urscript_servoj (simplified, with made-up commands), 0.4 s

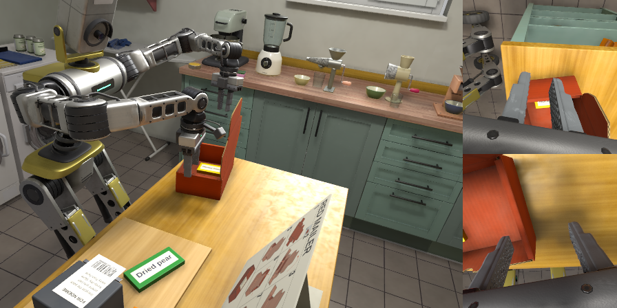R joints 103 28 -98 94 -79 87 -120, 459 -94 119, 2 0 -100, 8 -100 0, 65. L joints 124 58 -113 98 -66 88 -67, 439 273 181, 0 -14 -99, 97 -26 4, 24. Torso joints 380. Base. Camera 773 -940 648, -20 86 -47, 96 28 10
right: servoj([1.8046, 0.4970, -1.7053, 1.6426, -1.3813, 1.5234, -2.0929])
right: rq_move(104)
left: servoj([2.1563, 1.0053, -1.9689, 1.7191, -1.1472, 1.5431, -1.1689])
left: rq_move(200)
set_torso([0.380])
set_base([0.000, 0.000, 0.0000])

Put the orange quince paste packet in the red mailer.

right: servoj([1.8520, 0.7750, -1.7662, 1.7028, -1.4305, 1.5559, -1.9961])
set_base([0.000, 0.000, -0.0003])
